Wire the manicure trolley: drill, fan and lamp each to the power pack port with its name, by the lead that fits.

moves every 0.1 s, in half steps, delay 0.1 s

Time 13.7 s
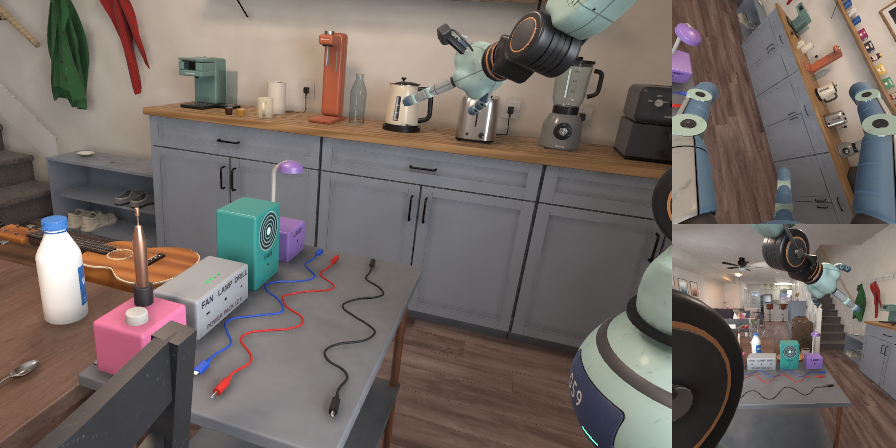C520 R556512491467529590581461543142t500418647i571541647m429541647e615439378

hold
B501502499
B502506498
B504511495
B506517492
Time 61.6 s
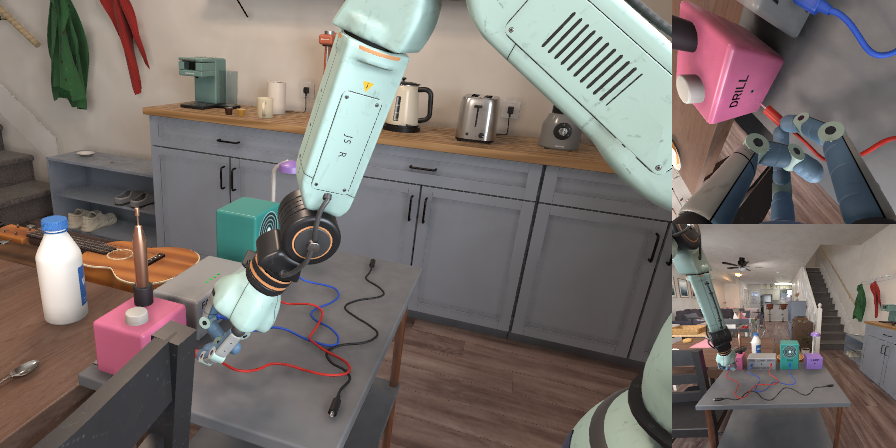C520 R465604402445583510578555471012t500528602i507500644m493500644e529473375

R497500501500502500500
hold
hold
R494500503
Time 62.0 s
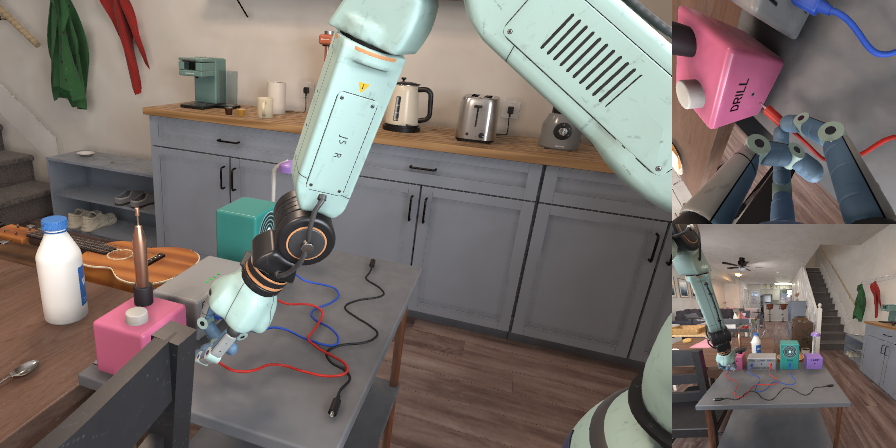C520 R464605402446583511578555469012t500528602i507500644m493500644e529474375

R487500506
R487502506
R490502506
R494500503
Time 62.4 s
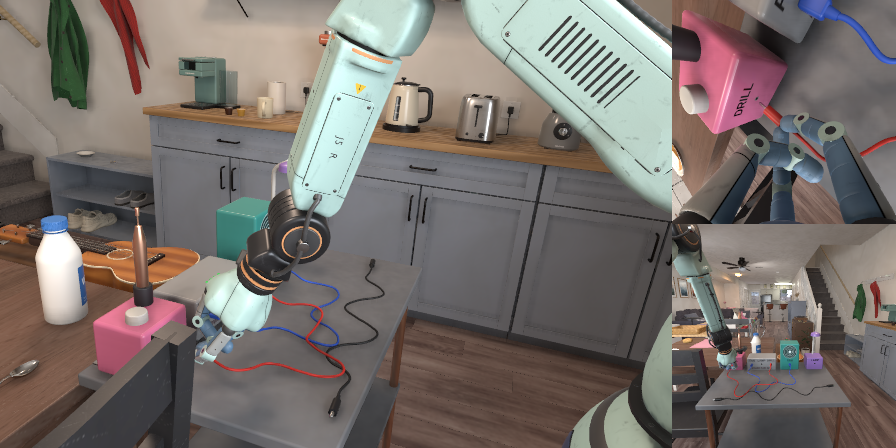C520 R462605403445583511578555469012t500528602i507500644m493500644e528475375

R492500502
R492500502500502500500
R494500503
R496500502500500500500
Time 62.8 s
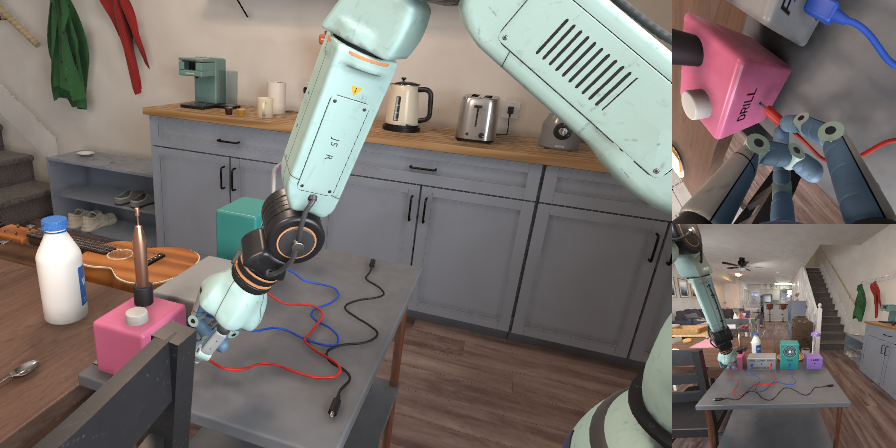C520 R460605403446583511577555468012t500528602i507500644m493500644e528475375

R497500501
hold
hold
hold
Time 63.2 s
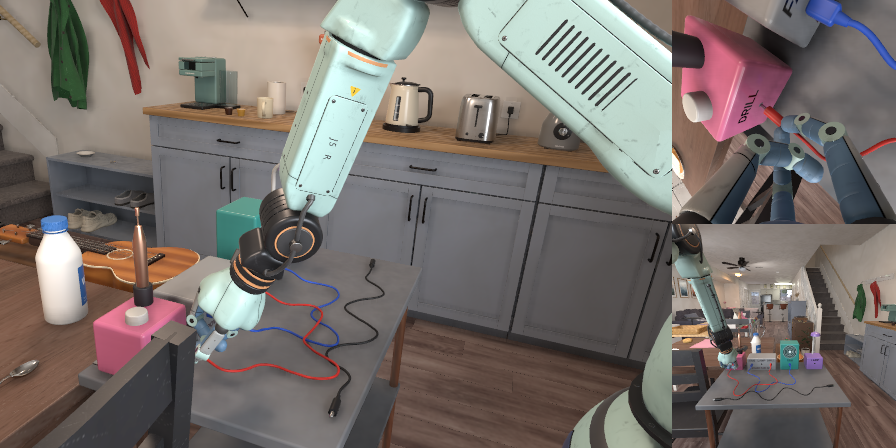C520 R460605404446583511578555468012t500528602i507501644m493501644e528476375

hold
hold
hold
hold
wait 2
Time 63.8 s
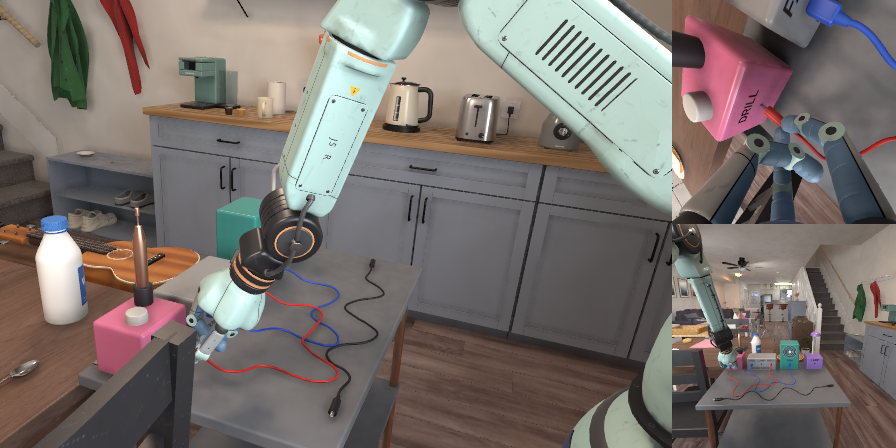C520 R460605404446583511578555468012t500528602i507501644m493501644e528476375

hold
R493498500498498496500
R488494505498498492500
R486494508
R482496508
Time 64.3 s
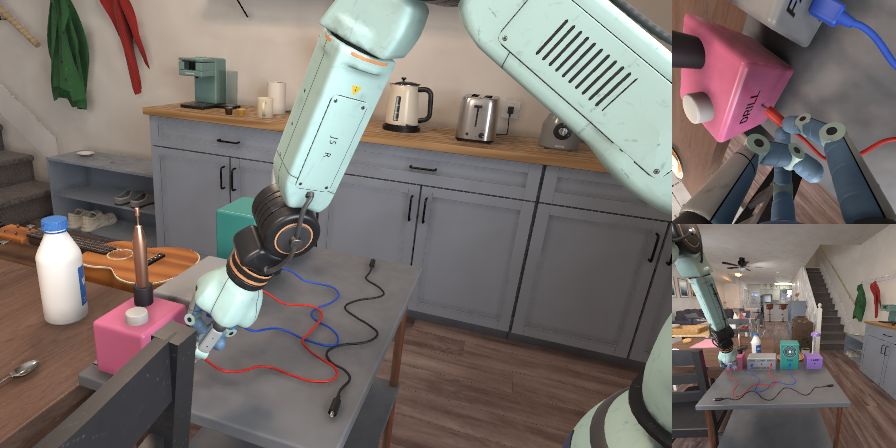C520 R459604404448585509579552468013t500528602i507503644m493503644e528476375

R479496509
R479494509
R476494509
R473494510
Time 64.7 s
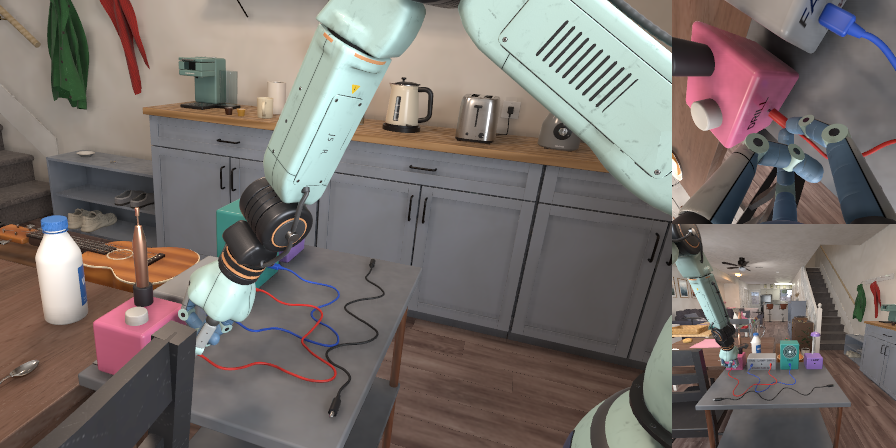C520 R457603405449586509580551468017t500528602i507508645m493508645e527476375

R471494511
R468494511
R472498509
hold
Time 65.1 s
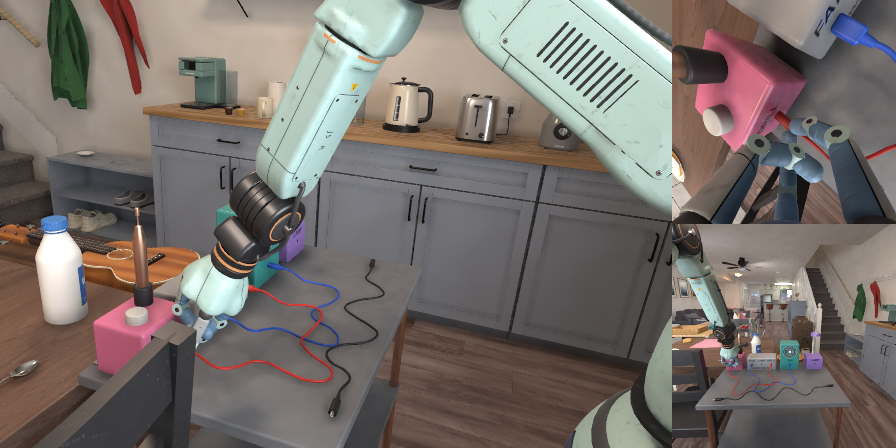C520 R454602406450586509580550468023t500528602i508512646m491513646e527476375

R480502507
hold
hold
R479500509
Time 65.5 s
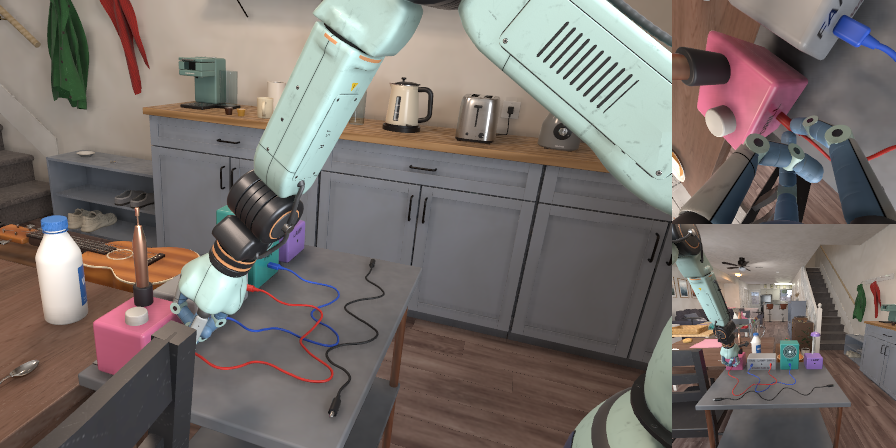C520 R454602406450586509580550468023t500528602i509512646m490512647e527476375

R476498509
R474496508
R474496508
hold
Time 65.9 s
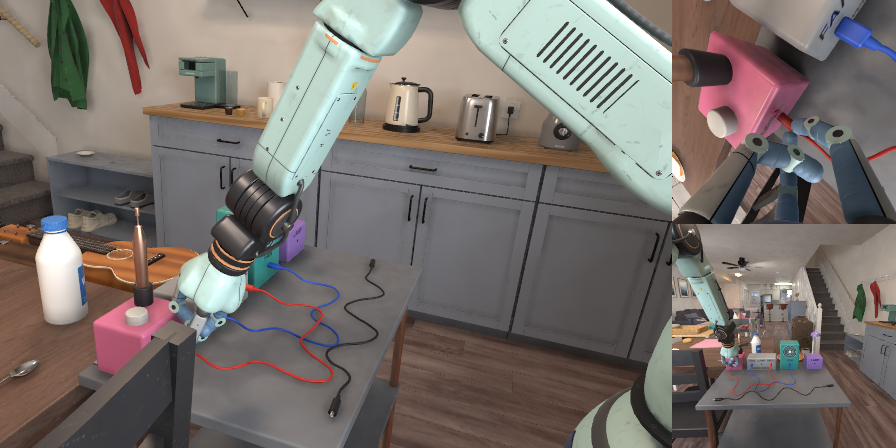C520 R454602406450586509581550468025t500528602i509514647m490514647e527476375

hold
R483500506
R491502504
R495504501
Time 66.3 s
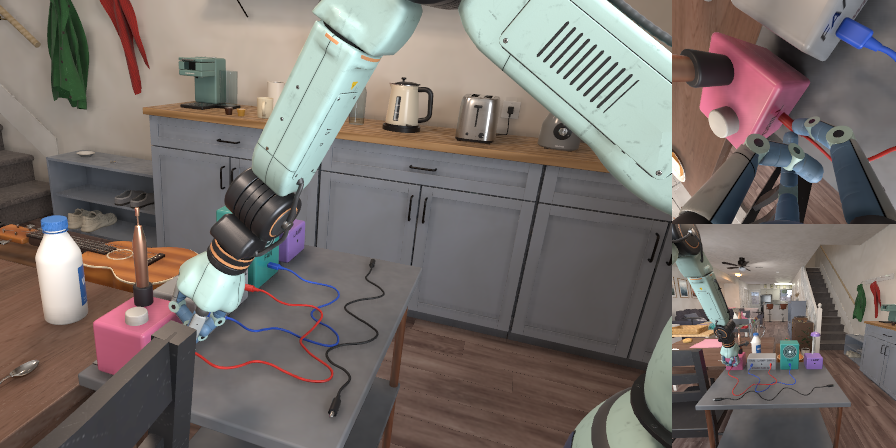C520 R454601406450586509581550468025t500528602i509514647m490515647e527476375

R497504501
R497502501
R497502501
hold
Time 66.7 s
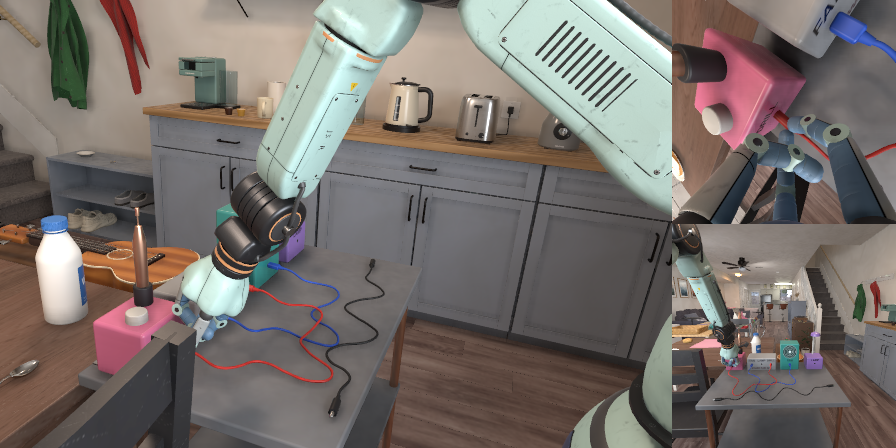C520 R455602405449586509580551468019t500528602i508508646m491508646e527476375

R494502503i487494492m514493492
Ri489495493m512494492
Rm512497493
Ri508506504m492506504
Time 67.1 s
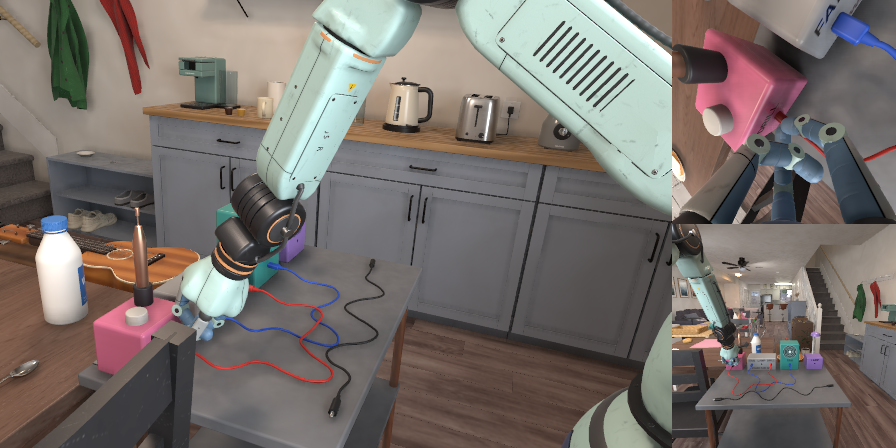C520 R454602406449585509580551468010t500528602i505502643m494502643e527476375

hold
hold
Rm491509504
Rm496504501
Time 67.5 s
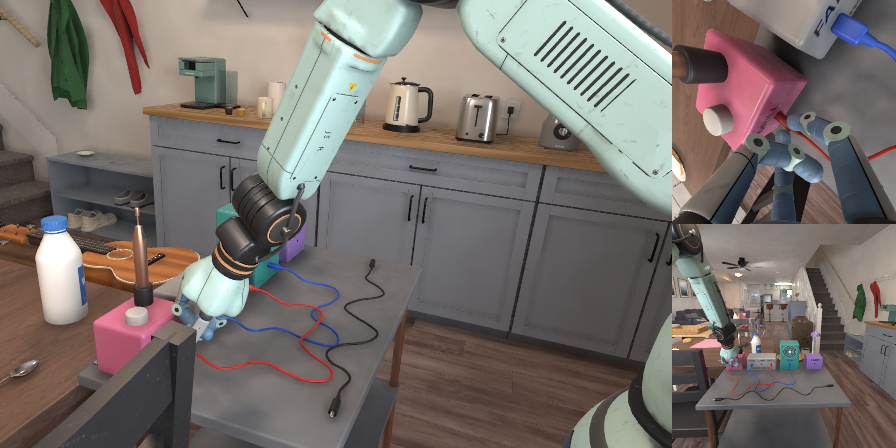C520 R454602406449585510580551468021t500528602i512507646m488506646e527476375

Rm499501500
Rm502498499
hold
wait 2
R506490497502494501500
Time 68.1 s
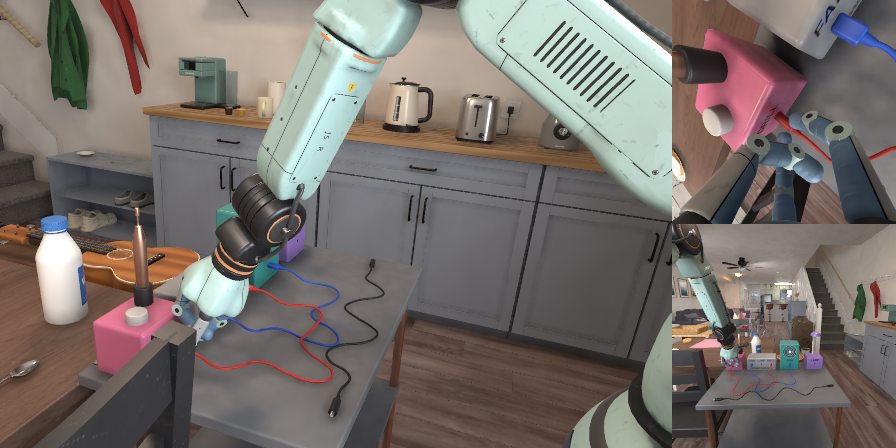C520 R454602406449585510580551468024t500528602i513507647m486508647e527476375

R515480495503484502500
R526472494506474501500
R534470497506468501500
R543474497506466501500
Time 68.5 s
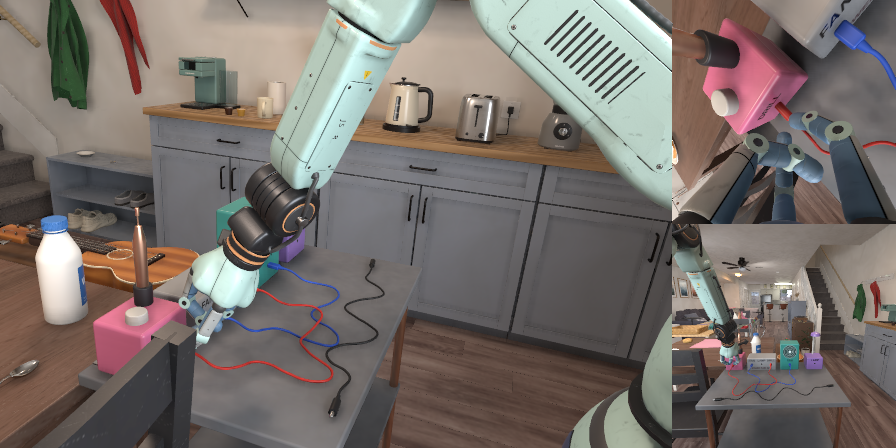C520 R458598405447584505583553482024t500528602i513507647m486508647e530473375

R549484499504466500500
R556492500504464500500
R561498503503464499500
R564504505501466498500
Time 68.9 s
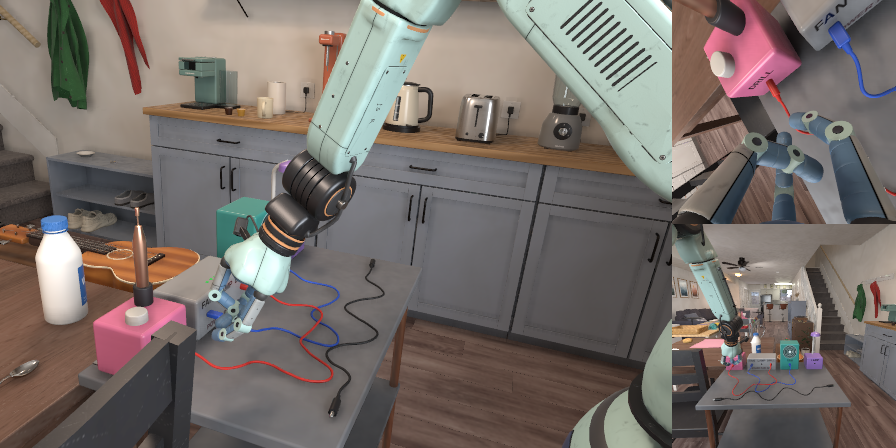C520 R470594404446584494584554507024t500528602i513507647m486508647e537467378

R567504504501464498500
R569502505501464498500
R569504505500464500500
R566504506499464502500
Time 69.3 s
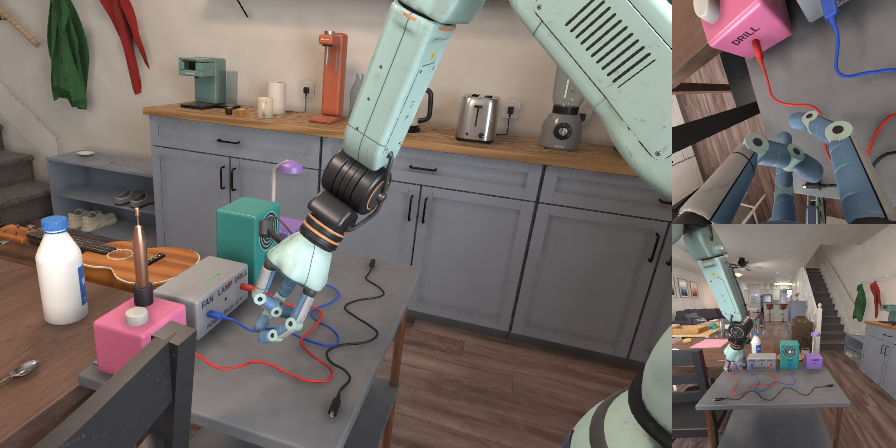C520 R485595405450585481579553530024t500528602i513507647m486508647e542466383

R566504506497466501500
R569504505497466501500
R567504504496464502500
R559506502494464503500
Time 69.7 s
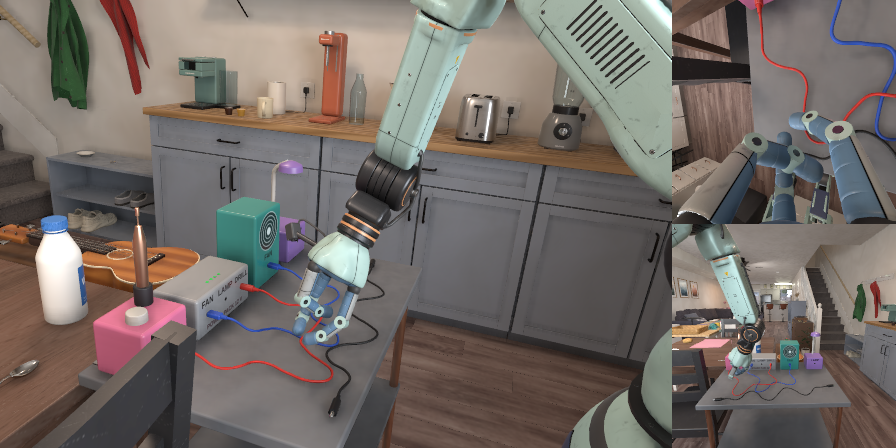C520 R500596405456583467567555549024t500528602i513507647m486508647e547466390

R551510500494466503500
R539516497494466503500
R527520493494464503500
R520522489494464503500
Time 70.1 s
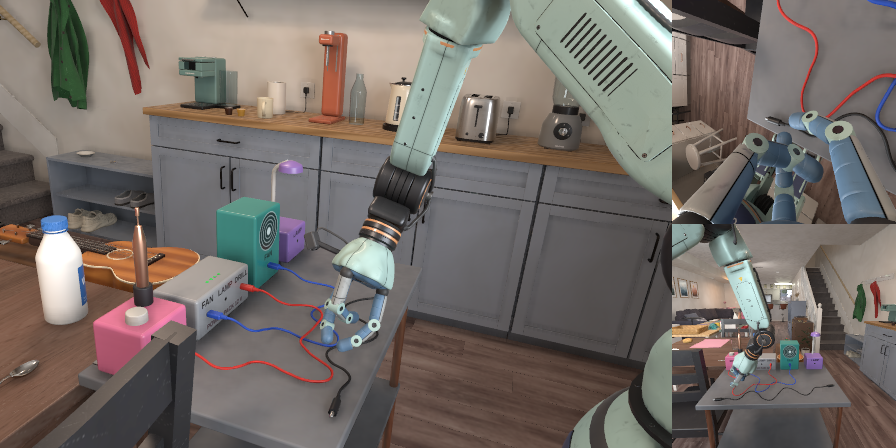C520 R511598404464580453551560562024t500528602i513508647m486508647e550470396

R514522487494466503500
R506524485493466505500
R500526484493468505500
R497522485495472504500
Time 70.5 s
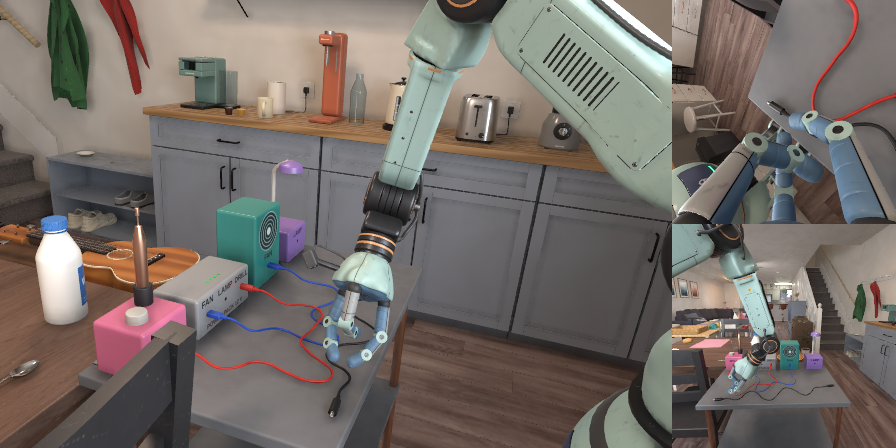C520 R514603401476576440531564570024t500528602i513508647m486508647e547477401

R498518487496478502500
R498514492497486501500
R499508495499490502500
R498504496
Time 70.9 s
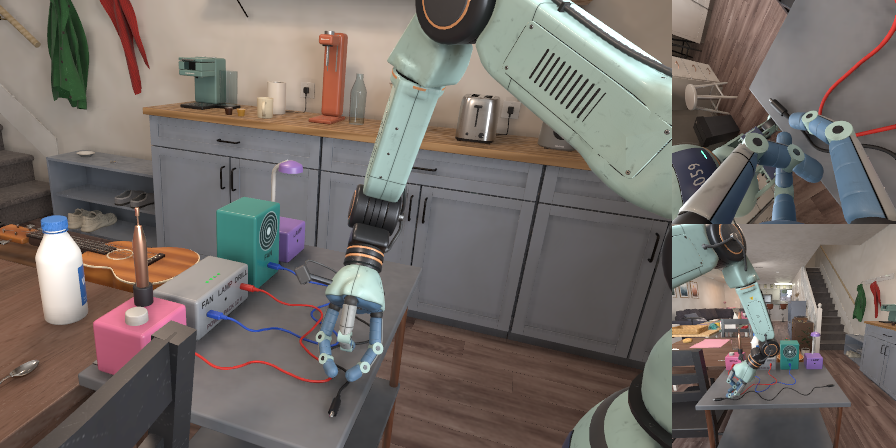C520 R514607399484574435519567572024t500528602i513508647m486508647e543483403

hold
R500500500
hold
R500500500
R500506493
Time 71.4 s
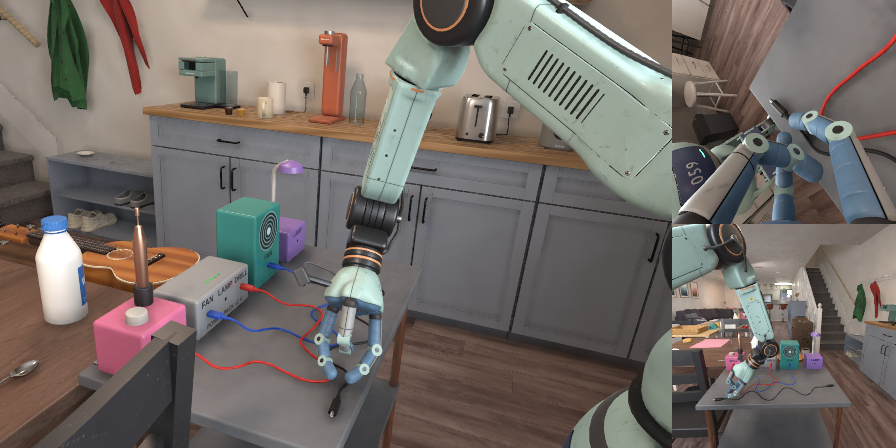C520 R513607398484574435518567572024t500528602i513508647m486508647e542484403

R496510486
R497514482
R498516480
R497516485
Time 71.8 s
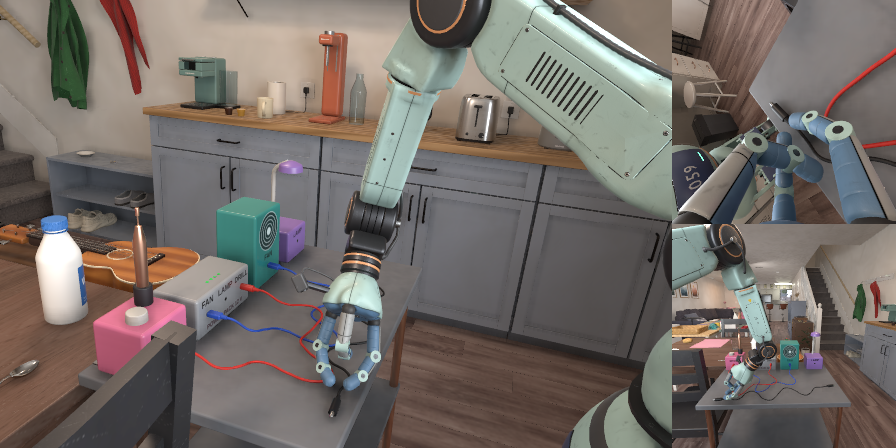C520 R513609396484574435518567572024t500528602i513508647m486508647e541484402

R497514489
R499510495
R499506497
R500504500
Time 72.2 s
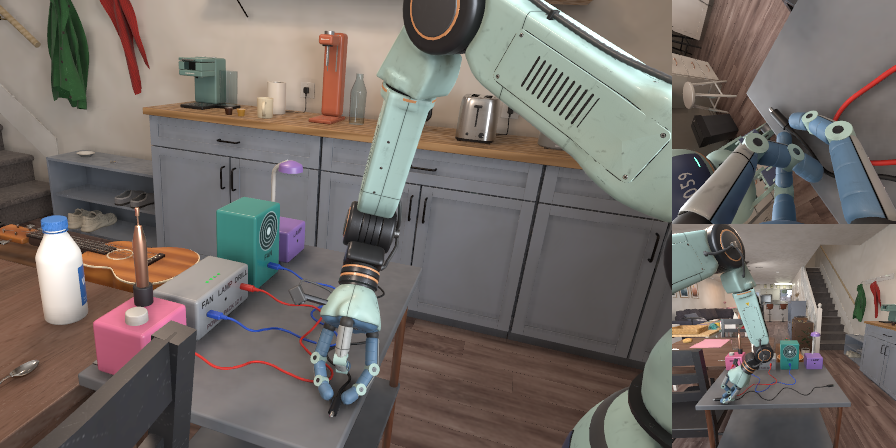C520 R512612393484574435518567572024t500528602i513508647m486508647e539486402

Rm501500500
hold
Ri501503500m501502501
Ri491497498m510496498
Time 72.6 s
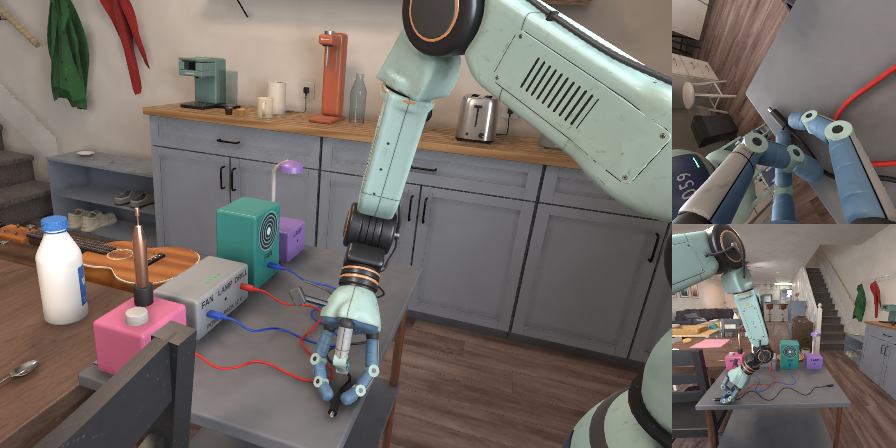C520 R512612393484574435518567572022t500528602i513507646m487507646e539486402

Ri480491489m520490489
hold
Ri486494491m513495491
Ri488499493m514499492
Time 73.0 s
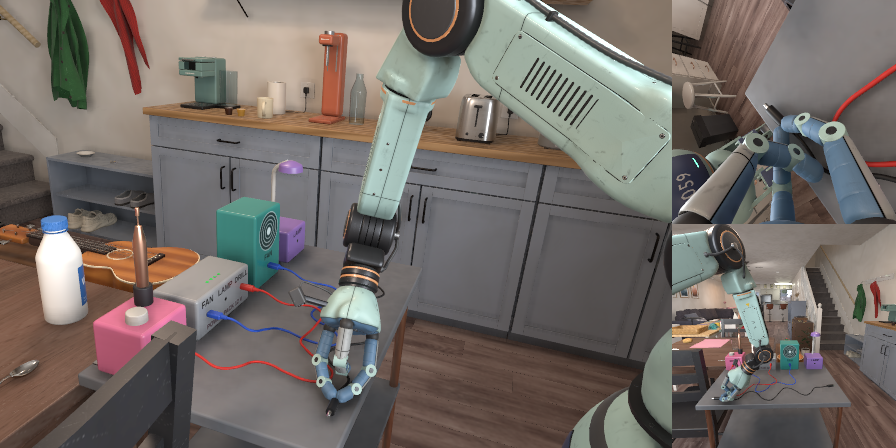C520 R512613393484574435518567572012t500528602i507501644m493500644e539487403

Ri488500494m514500493
hold
hold
hold
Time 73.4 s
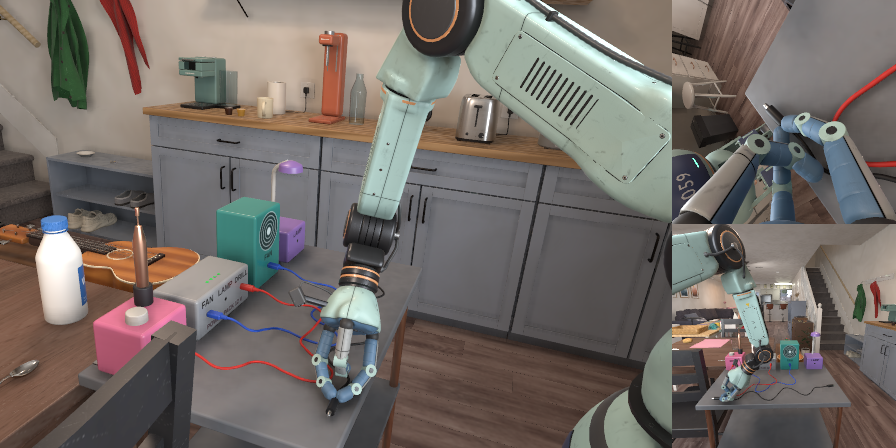C520 R512613393484574435518567572012t500528602i507501644m493501644e539487403

hold
R500490500501508498500
R501480498501516498500
R502468501503524499500
R501462503504530498500
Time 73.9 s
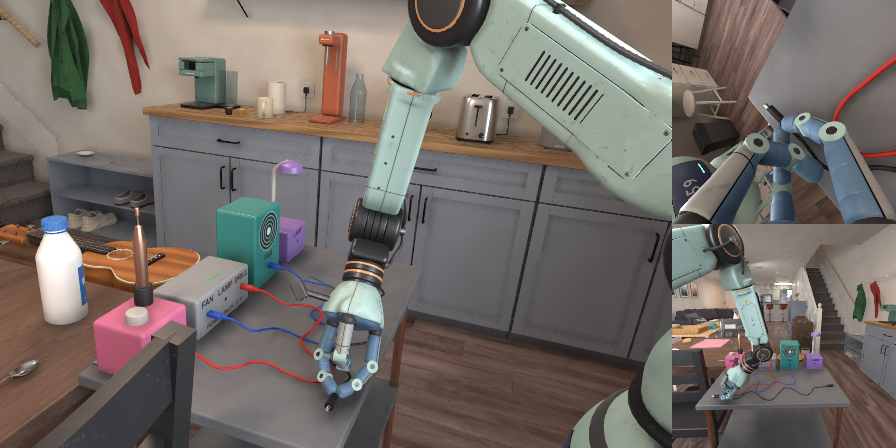C520 R512610393479575437524566571012t500528602i507501644m493501644e540484402

R496464507505534496500
R493468512504534498500
R487474518505534499500
R484480523505534499500
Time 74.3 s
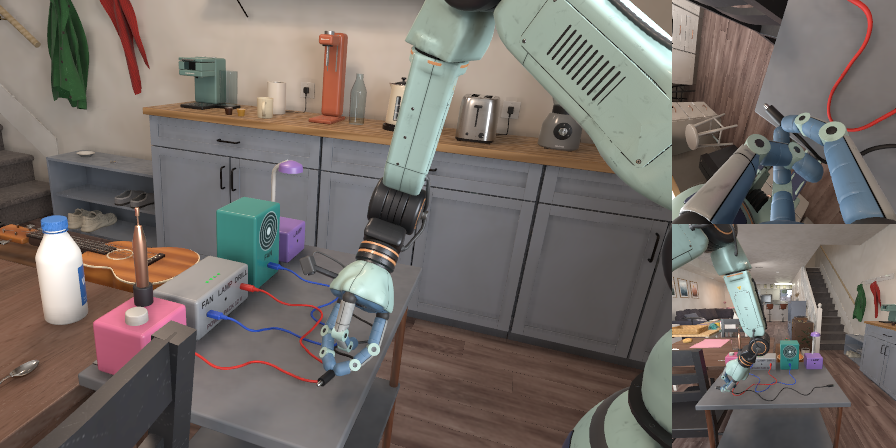C520 R511602395466578447543563565012t500528602i507501644m493501644e546474398

R480488530505534499500
R474492536505534499500
R472496539505534499500
R471498541504534500500
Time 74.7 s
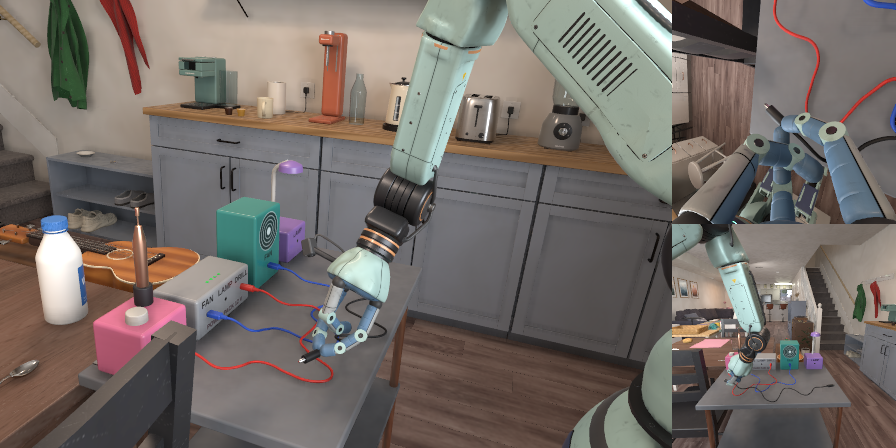C520 R506599403455580461560560554012t500528602i507501644m493501644e548470395

R469500542504534500500
R468500544504536500500
R468500544503534499500
R469498545503534499500
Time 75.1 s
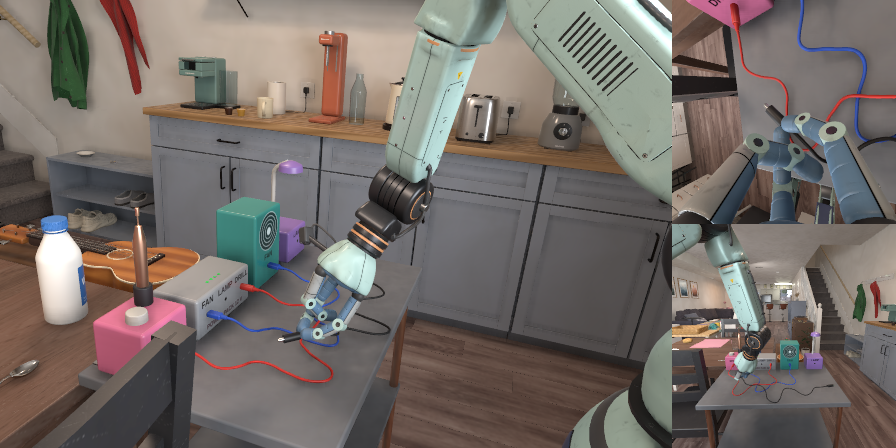C520 R499599413447581476572558538012t500528602i507501644m493501644e548470395

R469500545504536500500
R467500545503536502500
R466500547502534501500
R467500545501534503500
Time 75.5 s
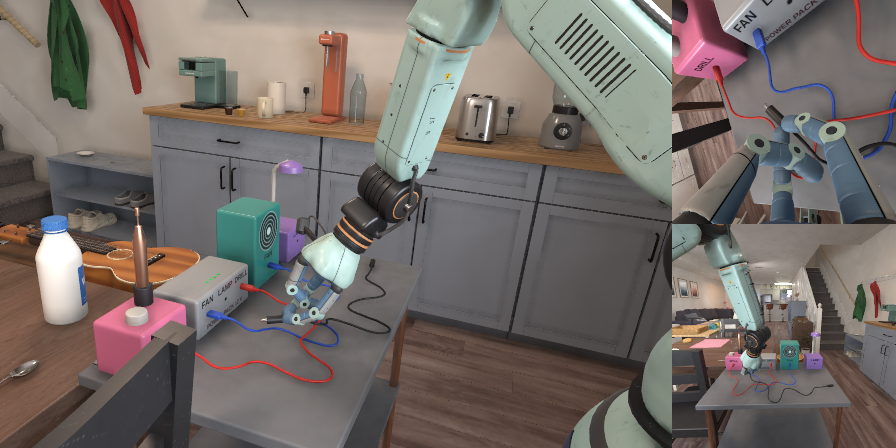C520 R491599424442581492579558518012t500528602i507501644m493501644e546471394

R465500544501534503500
R465502544499536502500
R465508540498534503500
R465514533496532502500
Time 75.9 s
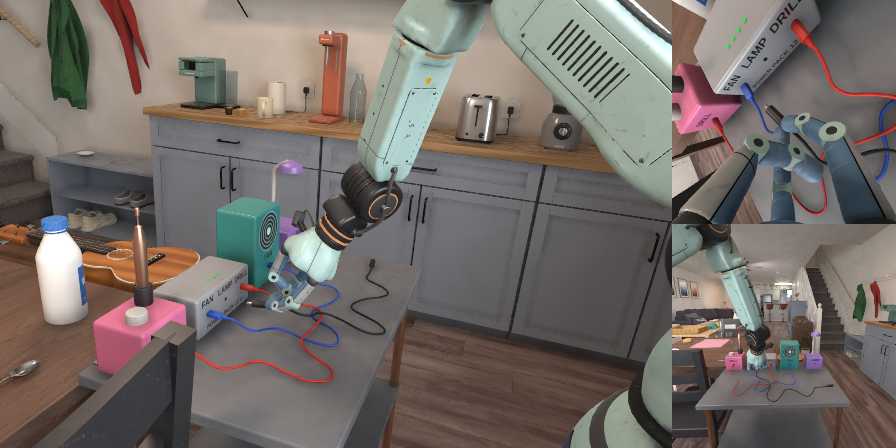C520 R484600434441580507580559496012t500528602i507501644m493501644e543473394

R469516526496528502500
R474516517497522501500
R480514511497516501500
R487510506497510501500
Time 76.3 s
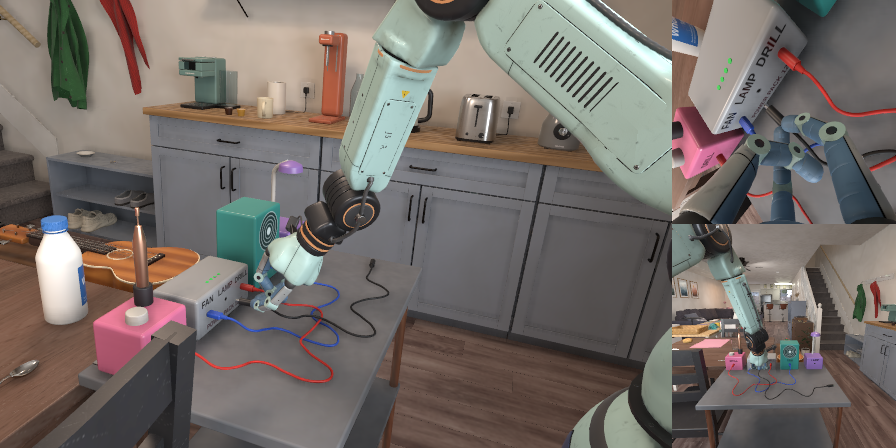C520 R477604439442580516577560479012t500528602i507501644m493501644e539478394

R495506501
hold
R500500500
hold
R499500502
R494498503
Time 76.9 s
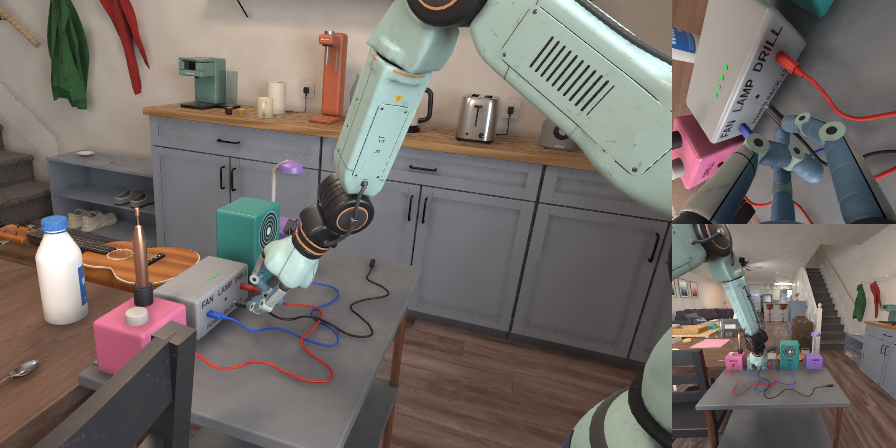C520 R476605440443580517577560476012t500528602i507501644m493501644e538479395

R491498504501502498500
R489498503
R491498504
R491498504
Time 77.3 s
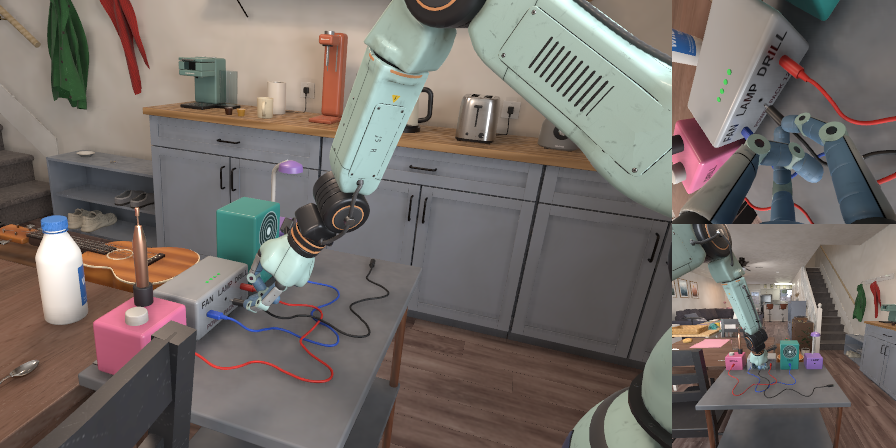C520 R474604441443581517577559476012t500528602i507501644m493501644e537479394

R491500504
R494500503
R497500501
hold
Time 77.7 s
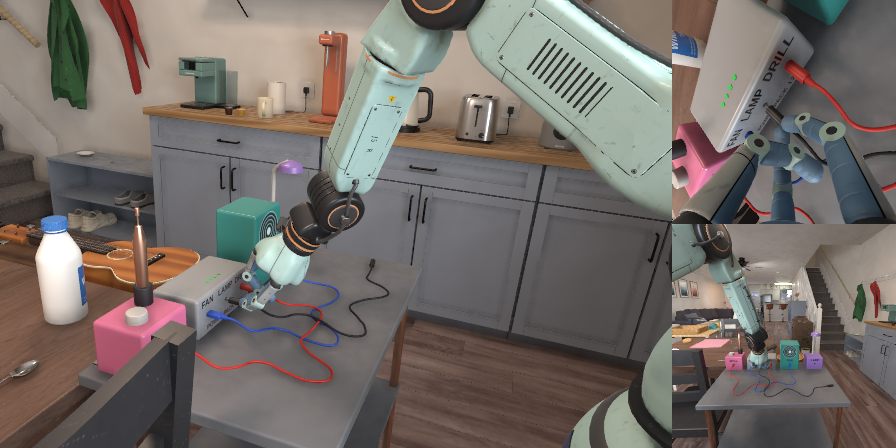C520 R473604441443581517577559476012t500528602i507502644m493501644e536480394

hold
R492498502500502500500
R486498504
R484496504500502500500
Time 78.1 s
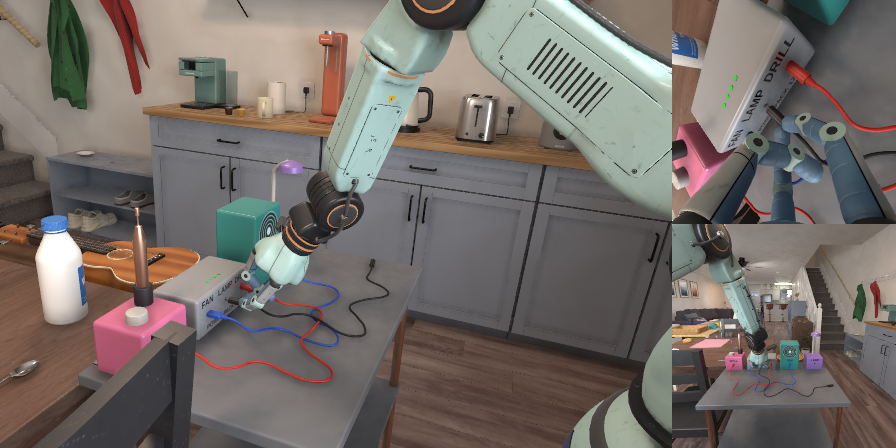C520 R472604441444581518577559475013t500528602i507503644m494502644e536480394

R483496506
R480496507
R477496508i487493492m513493491
R477496508m513491491
